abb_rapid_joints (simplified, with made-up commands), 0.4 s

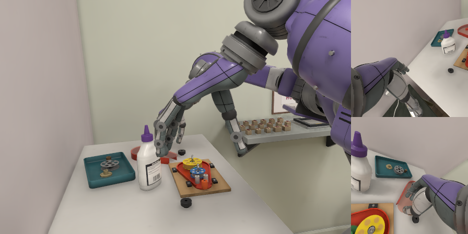R joints 140 47 -98 121 -114 91 -86, 518 -156 981, 0 1 -100, 93 -36 -1, 24, tips 15 27 125, 24 66 126, 7 66 125, -10 41 66. L joints -43 105 112 117 91 -89 32, 458 285 1108, 0 0 -100, -98 20 0, 96, tips 15 12 123, 21 -106 124, 4 -106 125, -13 -107 122. Torso joints 348. Base. Camera 491 721 1261, 1 -97 -23, -100 0 -5
T_ROB_R: MoveAbsJ [139.8,47.0,-98.0,121.1,-113.6,90.7,-85.6], v10, fine, tool0;
T_ROB_R: g_MoveTo 24.1;
T_ROB_R: Set_thumb [14.9,27.3,124.7];
T_ROB_R: Set_index [24.1,66.4,125.8];
T_ROB_R: Set_middle [6.6,66.3,125.2];
T_ROB_R: Set_ring [-9.9,40.6,65.7];
T_ROB_L: MoveAbsJ [-43.0,104.8,112.3,117.5,91.1,-89.4,32.1], v10, fine, tool0;
T_ROB_L: g_MoveTo 96.0;
T_ROB_L: Set_thumb [15.0,12.0,123.1];
T_ROB_L: Set_index [21.1,-105.7,124.2];
T_ROB_L: Set_middle [4.0,-106.2,125.3];
T_ROB_L: Set_ring [-12.6,-106.9,121.5];
Set_torso [347.7];
Set_base [0.0,0.0,0.0];

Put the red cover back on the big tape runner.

T_ROB_R: MoveAbsJ [137.9,45.0,-100.8,104.7,-116.1,90.1,-86.0], v300, fine, tool0;
T_ROB_R: Set_thumb [14.9,26.8,124.7];
T_ROB_R: Set_index [24.0,67.1,125.8];
T_ROB_R: Set_middle [6.6,66.7,125.2];
T_ROB_R: Set_ring [-9.9,40.6,65.0];
T_ROB_L: MoveAbsJ [-43.2,104.7,112.2,117.6,91.0,-89.2,32.1], v10, fine, tool0;
Set_torso [349.3];
Set_base [-0.1,-0.1,0.0];
